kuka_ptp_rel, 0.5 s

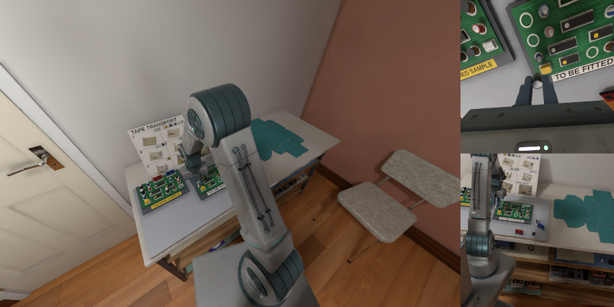R joints -22 28 -2 116 2 36 16, 478 161 96, 0 0 -100, 5 -100 0, 16. Torso joints 511. Base. Camera 3 128 727, 70 -20 -69, -27 -96 0

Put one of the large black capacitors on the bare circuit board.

PTP_REL {A1 -7.67, A2 7.89, A3 -12.59, A4 -13.54, A5 10.96, A6 7.22, A7 41.75}
GRIP(0.2)
